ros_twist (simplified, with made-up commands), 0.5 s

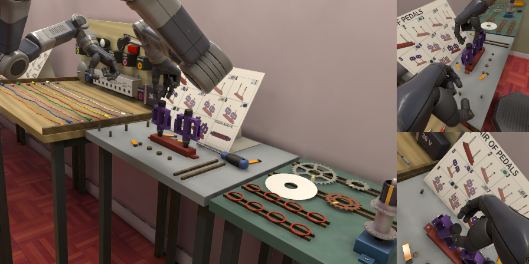R 463 56 166, 0 0 -100, 97 25 0, 33, tips 15 23 125, 24 70 125, 6 71 125, -10 40 65, -21 39 59. L 369 264 180, -33 -34 -88, -72 69 0, 14, tips 18 -27 106, 17 -67 108, 6 -44 74, -10 -40 66, -21 -39 60. Base. Camera -260 -757 390, 72 63 -30, 68 -73 9

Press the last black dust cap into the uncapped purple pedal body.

right_twist: {linear: {x: -0.001, y: 0.000, z: -0.022}, angular: {x: 0.00, y: 0.00, z: 0.00}}
right_gripper: {position: 0.033}
right_thumb: {thumb_x: 0.000, thumb_y: 0.000, thumb_z: 0.000}
right_index: {index_x: 0.000, index_y: 0.000, index_z: 0.000}
right_middle: {middle_x: 0.000, middle_y: 0.000, middle_z: 0.000}
right_ring: {ring_x: 0.000, ring_y: 0.000, ring_z: 0.003}
right_little: {little_x: 0.000, little_y: 0.000, little_z: 0.000}
left_twist: {linear: {x: 0.000, y: 0.000, z: 0.000}, angular: {x: 0.00, y: 0.00, z: 0.00}}
left_gripper: {position: 0.014}
left_thumb: {thumb_x: 0.000, thumb_y: 0.000, thumb_z: 0.000}
left_index: {index_x: 0.000, index_y: 0.000, index_z: 0.000}
left_middle: {middle_x: 0.000, middle_y: 0.000, middle_z: 0.000}
left_ring: {ring_x: 0.000, ring_y: 0.000, ring_z: 0.000}
left_little: {little_x: 0.000, little_y: 0.000, little_z: 0.000}
cmd_vel: {linear: {x: 0.000, y: 0.000}, angular: {z: 0.000}}
